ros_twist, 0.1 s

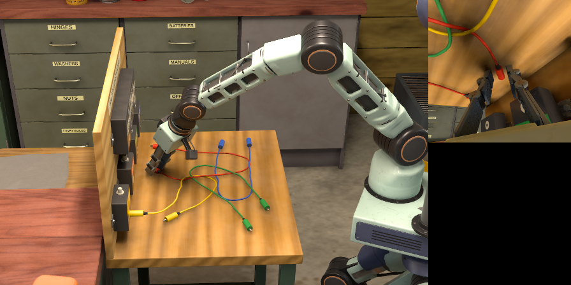R 649 131 25, 48 -15 -86, 31 95 0, 29. Base. Camera -93 1516 1043, 33 -79 -52, -92 -38 0

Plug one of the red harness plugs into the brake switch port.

twist: {linear: {x: -0.006, y: -0.001, z: 0.015}, angular: {x: 0.01, y: -0.03, z: -0.01}}
gripper: {position: 0.000}
cmd_vel: {linear: {x: 0.000, y: 0.000}, angular: {z: 0.00}}
